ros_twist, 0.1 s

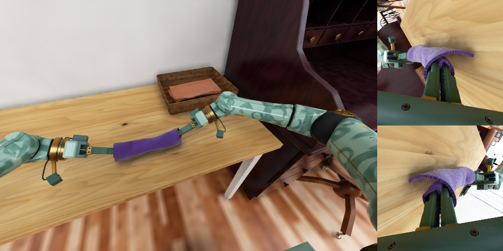R 548 -69 840, -5 88 -47, -61 34 71, 4. L 526 168 839, 5 -88 -47, 57 41 -72, 4. Base. Head -14 46. Camera 206 -20 1238, 68 -17 -72, -25 -97 0

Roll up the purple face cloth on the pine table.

right_twist: {linear: {x: -0.055, y: 0.010, z: -0.017}, angular: {x: -0.13, y: 0.12, z: -0.08}}
right_gripper: {position: 0.000}
left_twist: {linear: {x: -0.045, y: -0.004, z: -0.014}, angular: {x: 0.11, y: 0.13, z: 0.08}}
left_gripper: {position: 0.000}
cmd_vel: {linear: {x: 0.000, y: 0.000}, angular: {z: 0.00}}
head: {pan: 0.00, tilt: 0.00}
